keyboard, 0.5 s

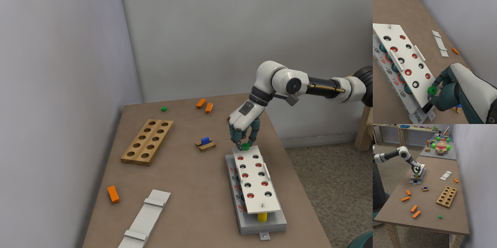R 122 571 725, 0 100 2, -89 1 -46, 8, tips 15 30 124, 16 61 125, 6 44 71, -10 40 63, -21 39 57. Base. Camera 667, -6 55 83, 99 10 0

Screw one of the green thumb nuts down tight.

> e33 j1 x8 thumb 0 1 0 index 0 -2 -1 middle 0 0 -3 ring 0 0 -4 little 0 0 -4
